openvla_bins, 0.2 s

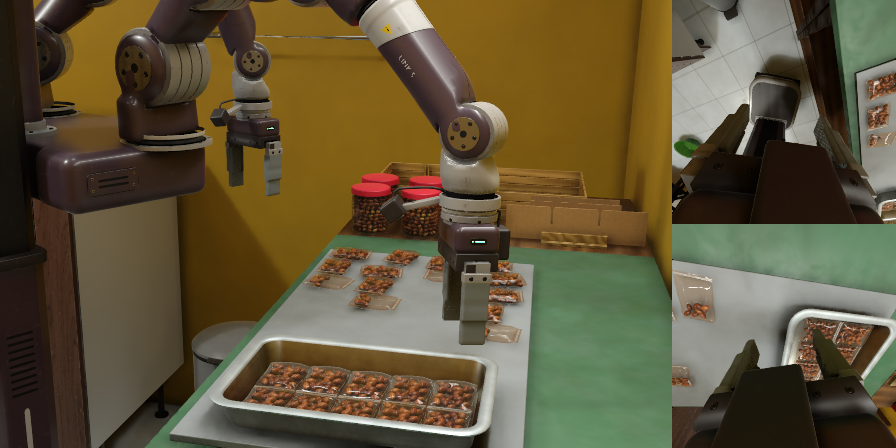R 149 115 991, -2 98 20, 9 20 -98, 78. L -150 -73 1539, -1 97 26, 70 19 -68, 94. Base. Camera 1248, 1 -97 -26

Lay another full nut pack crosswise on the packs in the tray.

144 117 169 135 79 115 211 128 128 128 128 128 128 255 128 128 128
